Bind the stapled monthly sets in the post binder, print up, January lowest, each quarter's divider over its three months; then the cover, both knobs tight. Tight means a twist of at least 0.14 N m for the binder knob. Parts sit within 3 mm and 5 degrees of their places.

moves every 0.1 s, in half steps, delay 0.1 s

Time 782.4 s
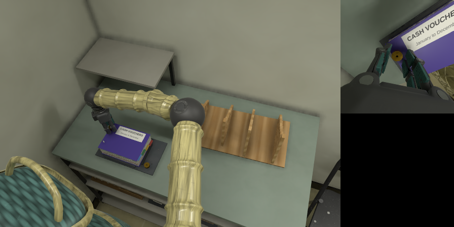C554 R397777439500600500558500418038e499689382

R498498498500396498500e504510499
R498498498500396498500e502506500
R502500500500398498500e504508499
R502500500500400498500e504510499
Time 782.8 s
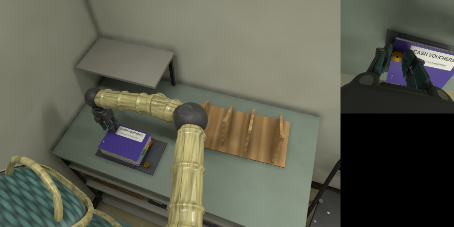C554 R396776439501600500597499474038e499691382

R500500500500400500500
R498500498500402500500
R500498500500402498500e504510499
R500500500500402498500e506520499
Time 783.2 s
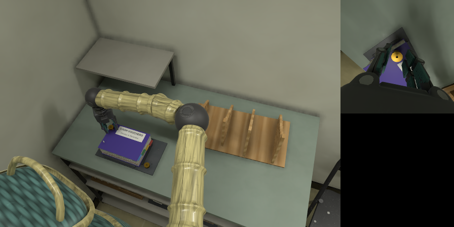C554 R396776439500600501588500548038e500693382

R500502500500402498500
R500500500500402498500e502504500
R500498500500402498500e504508499
R500500500500402500500e504508499
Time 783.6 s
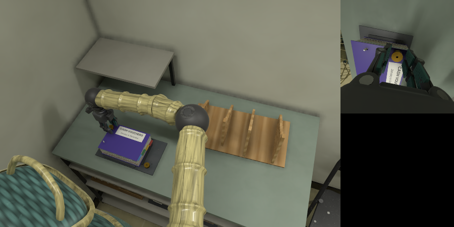C554 R396776439500600500532500595038e500694382

R500500500500400500500e504504499
R500500500500402498500e500502500
R500500498500402498500
R500498500500402498500e502506502
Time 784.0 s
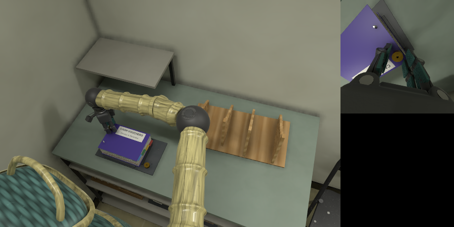C554 R396776439500600500458500591038e500695382

R500498500500402500500
R500502500500402500500e502508500
R500500500500402498500e500508500
R500500500500402498500e500506500
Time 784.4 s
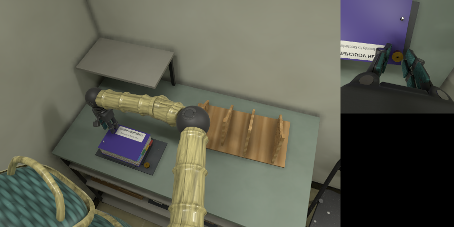C554 R396776439500600500404500529038e501696382

R500500500500432500500
R500498500500472500500
hold
hold
